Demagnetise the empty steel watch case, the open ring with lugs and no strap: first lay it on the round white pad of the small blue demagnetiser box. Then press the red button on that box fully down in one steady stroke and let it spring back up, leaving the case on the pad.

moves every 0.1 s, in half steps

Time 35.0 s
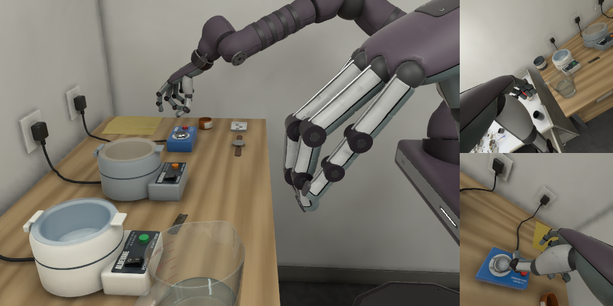C525 R463591509500600500404500529035t573553620i517629630m503576642r489545620l475534591e580516519 L527539309500600500600500493114t515524637i521391641m504391641r487390636l472389618e642503321

Rt507573461i510537484m500617490r492620518l478596528
Rt482553470i508516488r496587483l485589492
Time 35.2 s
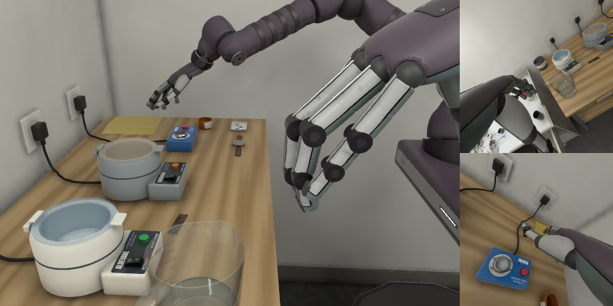C525 R463591509500600500404500529039t580603590i524653617m504661626r483638629l458608616e580516519 L527539309500600500600500493114t515524637i521391641m504391641r487390636l472389618e642503321

Rt484523486i504508492m501513489r499534480l498538485
Rt494501501i497492507m500488509r499510491l502509493
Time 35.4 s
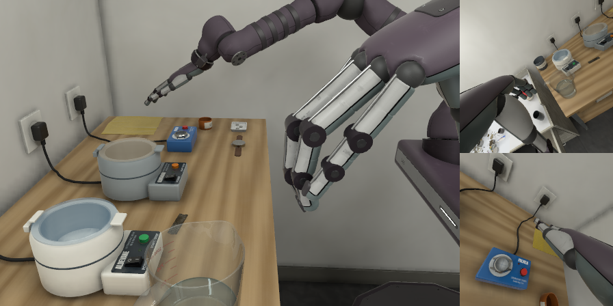C525 R463591509500600500404500529030t566616583i527657613m504665622r482655618l458628604e580516519 L527539309500600500600500493114t515524637i521391641m504391641r487390636l472389618e642503321

Rt497482512i489453529m499441526r500477514l502491507
Rt487466516i490414532m500390500r505411516l506451516
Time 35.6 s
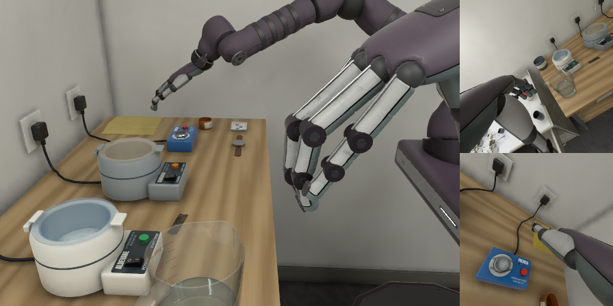C525 R463591509500600500404500529005t564604594i518624637m503623643r482638629l459622608e580516519 L527539309500600500600500493114t515524637i521391641m504391641r487390636l472389618e642503321

Rt472453508i495408514m502394456r509382472l515410490
Rt464451494i499441499m503438441r508415439l516421456
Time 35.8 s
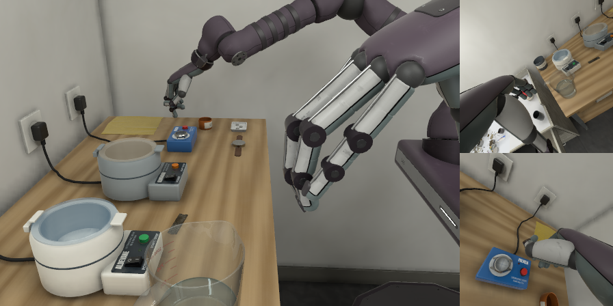C525 R463591509500600500404500529000t544573598i515559646m505542606r489542611l472550607e580516519 L527539309500600500600500493114t515524637i521391641m504391641r487390636l472389618e642503321

Rt474466493i500479496r504471444l509461448
R501498503t486484494i500495498m501497490l504493474
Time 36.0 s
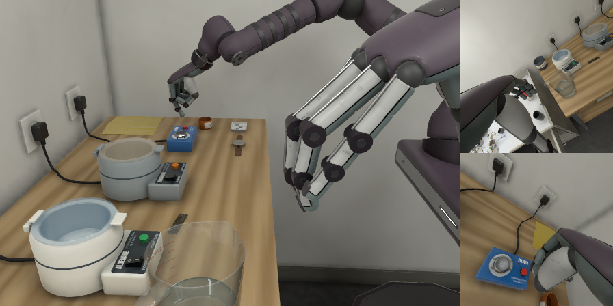C525 R463591509500600500404500529000t526550592i515549643m506535586r491532575l477531569e580516519 L527539309500600500600500493114t515524637i521391641m504391641r487390636l472389618e642503321

Rt495494497i500495498m500499497r500500493l502500493
R502502501t497497497i500496499m500499497r500500497l501501495
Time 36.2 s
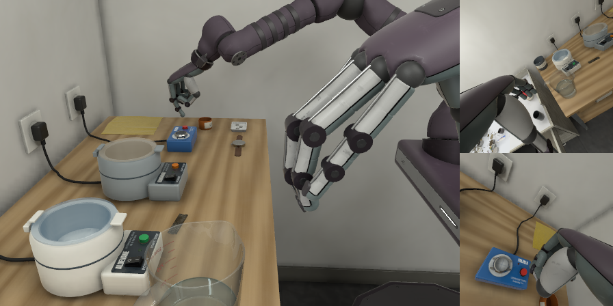C525 R463591510500600500404500529000t524548590i515546642m506535585r491532571l478531567e580516519 L527539309500600500600500493114t515524637i521391641m504391641r487390636l472389618e642503321

R502516501i500496499
R502530501i500497499m500500497
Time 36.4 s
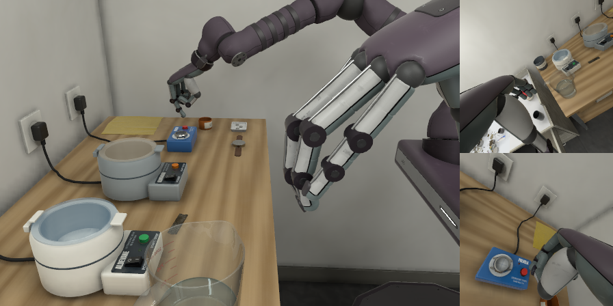C525 R463592509500600500404500529000t522546589i515544641m506534583r491532570l478532563e580516519 L527539309500600500600500493114t515524637i521391641m504391641r487390636l472389618e642503321

R502540501
R502540501m500500498
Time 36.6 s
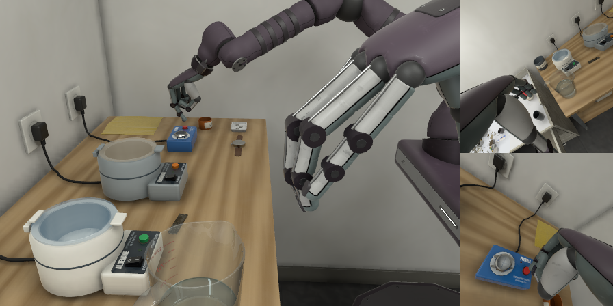C525 R463596510500600500404500529000t522546589i516543641m506534581r491532570l478532563e579517519 L527539309500600500600500493114t515524637i521391641m504391641r487390636l472389618e642503321

R502536501m500501498
R502530501
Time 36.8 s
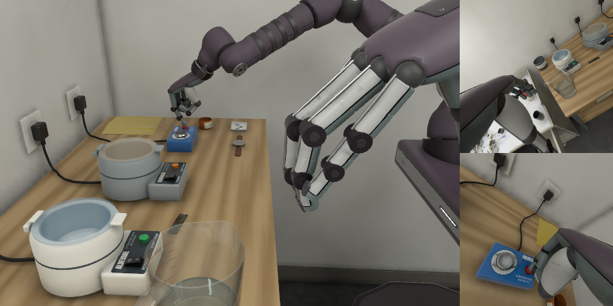C525 R463599509500600500404500529000t522546589i516542641m506535580r491532570l478532563e578518519 L527539309500600500600500493114t515524637i521391641m504391641r487390636l472389618e642503321

R502518501
hold
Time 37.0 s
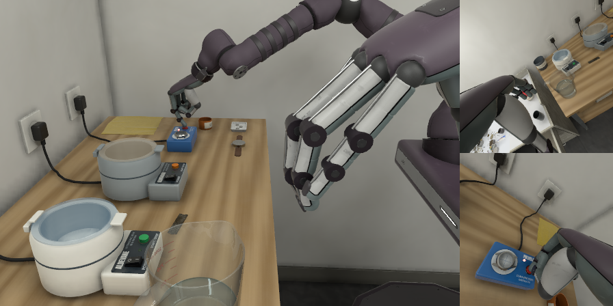C525 R463599510500600500404500529000t522546589i516541640m506535580r491532570l478532563e578518519 L527539309500600500600500493114t515524637i521391641m504391641r487390636l472389618e642503321

hold
Ri500502501
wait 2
Ri499503501
hold
Ri499503502
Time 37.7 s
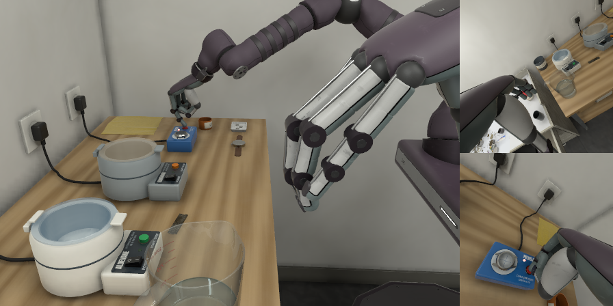C525 R463599510500600500404500529000t522546589i516541640m506535580r491532570l478532563e578518518 L527539309500600500600500493114t515524637i521391641m504391641r487390636l472389618e642503321

Ri499504502
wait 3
Ri499505502
hold
hold
Ri499505503
hold
Ri499506503
hold
R503502499
R503490499
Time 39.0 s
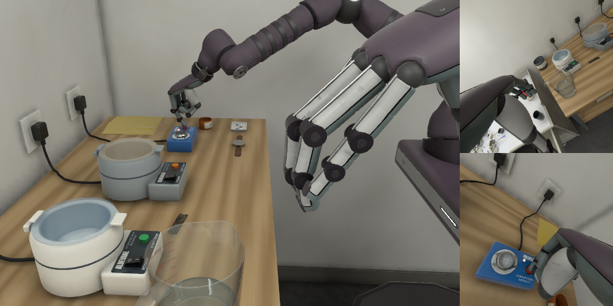C525 R463599510500600500404500529000t522546589i516541641m506535580r491532570l478532563e578518518 L527539309500600500600500493114t515524637i521391641m504391641r487390636l472389618e642503321

R503470499i499507502
R502444501
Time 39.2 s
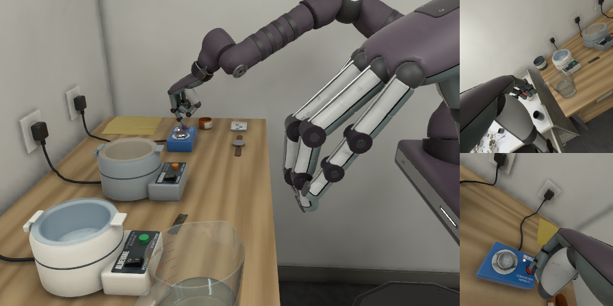C525 R463598509500600500404500529000t522546589i515545642m506535580r491532570l478532563e578518518 L527539309500600500600500493114t515524637i521391641m504391641r487390636l472389618e642503321

R509420500i499503501
R522400495i500497499
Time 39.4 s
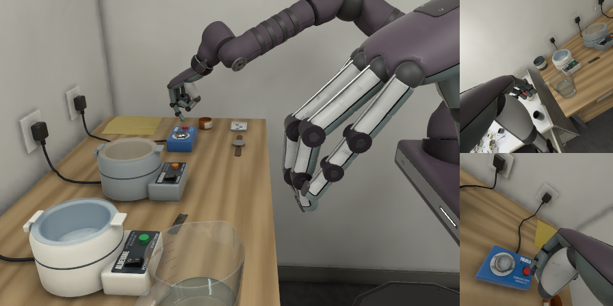C525 R463593509500600500404500529000t522546589i515547643m506535580r491532570l478532563e579516518 L527539309500600500600500493114t515524637i521391641m504391641r487390636l472389618e642503321

R535388490i501496498e540450503
R545388488i501496498e548446505
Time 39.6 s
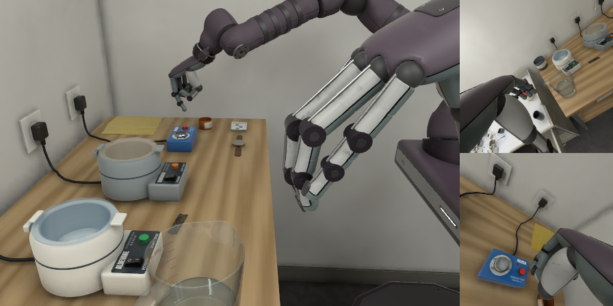C525 R465584509500600500404500529000t522546589i515545641m506535580r491532570l478532563e583512518 L527539309500600500600500493114t515524637i521391641m504391641r487390636l472389618e642503321

R547400489e547452504
R540416490
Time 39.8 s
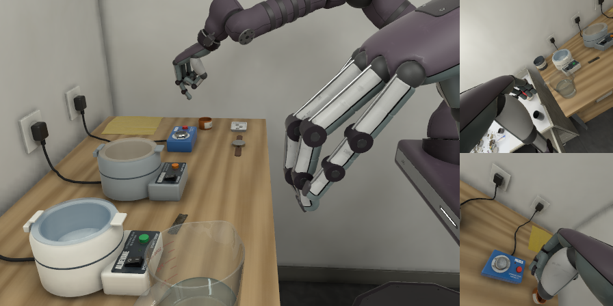C525 R469575508499600500404500529000t522546589i516543641m506535580r491532570l478532563e587507519 L527539309500600500600500493114t515524637i521391641m504391641r487390636l472389618e642503321

R530440492
hold
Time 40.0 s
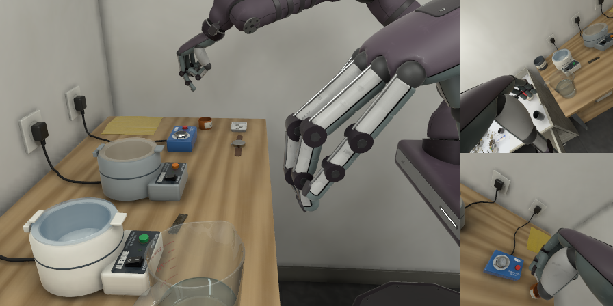C525 R472570507500600500404500529000t522546589i516543641m506535580r491532570l478532563e590504518 L527539309500600500600500493114t515524637i521391641m504391641r487390636l472389618e642503321

R510484498
hold
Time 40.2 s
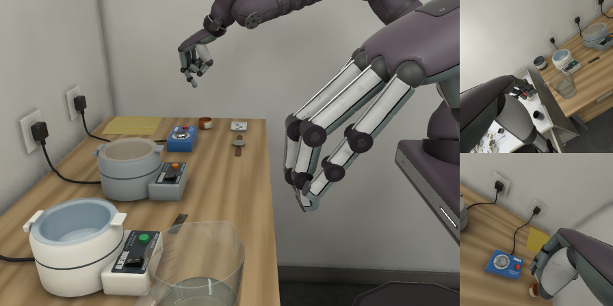C525 R473568507500600500404500529000t522546589i516543641m506535580r491532570l478532563e590504518 L527539309500600500600500493114t515524637i521391641m504391641r487390636l472389618e642503321

hold
hold
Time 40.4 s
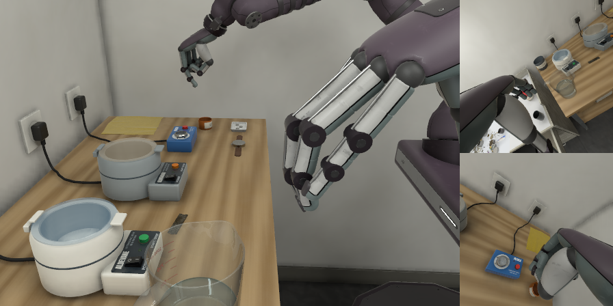C525 R473568506500600500404500529000t522546589i516543641m506535580r491532570l478532563e590503518 L527539309500600500600500493114t515524637i521391641m504391641r487390636l472389618e642503321

hold
Rt499500510i499510503m500500505r500500501
Rt498490533i499529505m499502522r499500516l500497507
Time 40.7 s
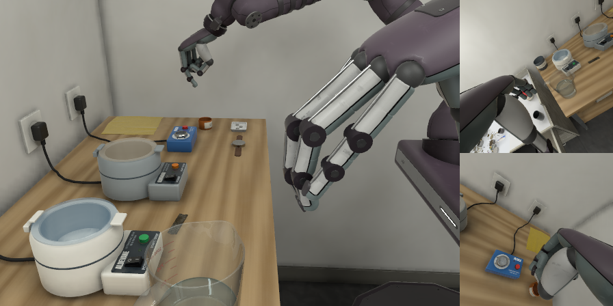C525 R473568506500600500404500529000t522546592i516545641m506535581r491532570l478532563e590503518 L527539309500600500600500493114t515524637i521391641m504391641r487390636l472389618e642503321

Rt495461548i501545503m498533550r498514545l498499533
Rt495439536i502551497m498556550r497549560l493529558
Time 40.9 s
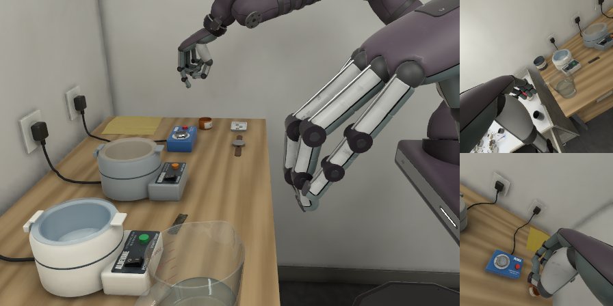C525 R473568506500600500404500529008t519534625i515572646m505541609r490532592l478528576e590503518 L527539309500600500600500493114t515524637i521391641m504391641r487390636l472389618e642503321

Rt496443513i504531497m499564532r497575544l491571548
Rt498469499i503519496m500541509r499552517l494575518
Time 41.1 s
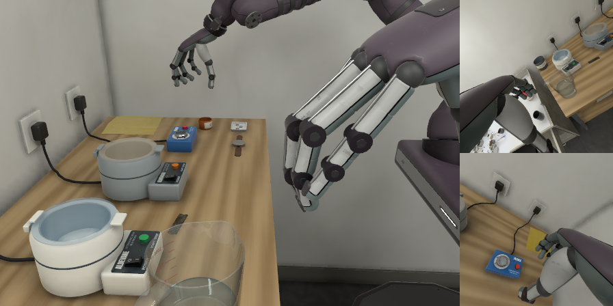C525 R473568506500600500404500529092t516488641i517602642m504589640r488579635l470563625e590503518 L527539309500600500600500493114t515524637i521391641m504391641r487390636l472389618e642503321

Rt499487497i504508498m500520501l500546495
Rr500511499l503516494
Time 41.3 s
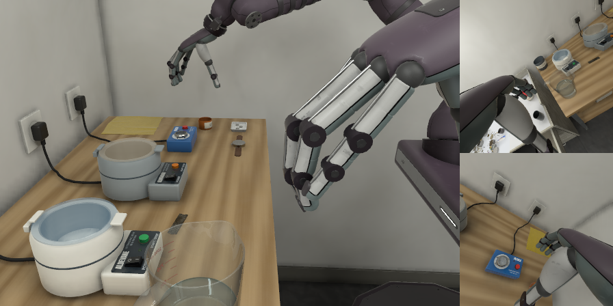C525 R473568506500600500404500529114t515477638i520608641m504606641r488600636l469606621e590503518 L527539309500600500600500493114t515524637i521391641m504391641r487390636l472389618e642503321

Ri501501500m500503500l503505497
hold
